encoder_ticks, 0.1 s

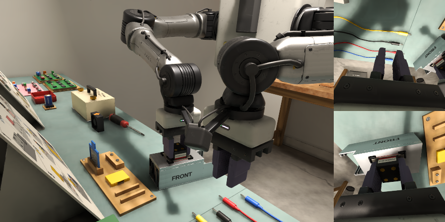R joints 89 -2 -109 81 92 -71 6, 484 113 84, 0 0 -100, 97 -23 0, 34. L joints 87 53 -94 98 87 -84 44, 541 312 149, 0 0 -100, -1 -100 0, 18. Torso joints 368. Camera 826 508 368, -58 -74 -34, -80 60 3
3060,2023,812,2964,3097,1238,2116,34,3033,2654,981,3158,3040,1094,2547,18,368

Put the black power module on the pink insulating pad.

3060,2023,812,2965,3098,1238,2116,50,3034,2654,981,3158,3040,1094,2547,18,368
